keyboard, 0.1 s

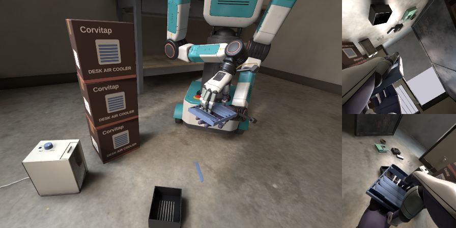R 192 279 571, 7 100 -1, -80 5 -60, 72, tips 15 3 122, 22 91 122, 4 90 123, -13 90 120, -28 84 106. L 196 237 521, -32 -86 -41, 75 -49 45, 26, tips 56 -104 74, 27 -141 91, 5 -150 97, -18 -142 93, -40 -121 80. Camera 575, 3 49 87, 100 -5 0

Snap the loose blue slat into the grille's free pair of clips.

R> thumb 0 1 0 index 0 -2 1 middle 0 -2 1 little 0 1 0
